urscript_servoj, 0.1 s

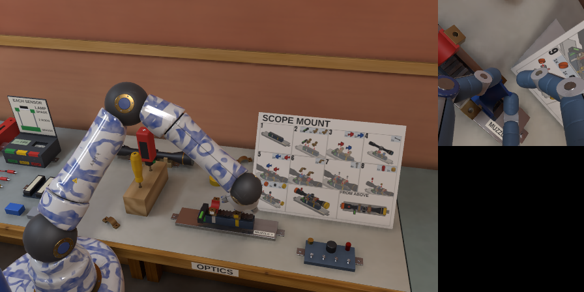R joints 29 41 -50 108 82 75 -51, 404 -371 103, 68 14 -72, 32 -94 11, 22, tips 0 -21 146, 13 8 144, -18 11 147. Torso joints 487. Base. Camera -489 -524 915, 80 20 -57, 22 -98 -3
servoj([0.5007, 0.7128, -0.8789, 1.8873, 1.4376, 1.3092, -0.8874])
rq_move(216)
set_thumb([0.000, -0.021, 0.146])
set_index([0.013, 0.008, 0.144])
set_middle([-0.018, 0.011, 0.147])
set_torso([0.487])
set_base([0.000, 0.000, 0.0000])

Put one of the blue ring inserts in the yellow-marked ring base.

servoj([0.4920, 0.7068, -0.8793, 1.9050, 1.4426, 1.2976, -0.9005])
rq_move(243)
set_thumb([0.000, -0.017, 0.145])
set_middle([-0.014, 0.005, 0.145])
set_base([0.000, 0.000, -0.0001])
